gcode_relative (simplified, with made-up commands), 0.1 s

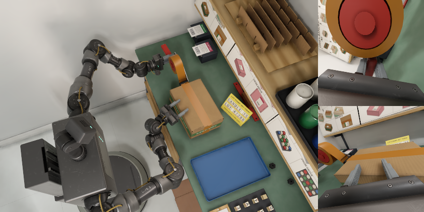R 588 182 146, 92 35 -14, 36 -93 0, 60. L 643 513 136, 99 11 0, 1 -10 -99, 22. Base. Camera 312 -372 1535, 10 39 -91, 95 -30 -3

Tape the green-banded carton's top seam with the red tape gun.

T2 G91 G1 X0.5 Y1.1 Z-7.7 A0.0 B0.0 C0.0 S0.2
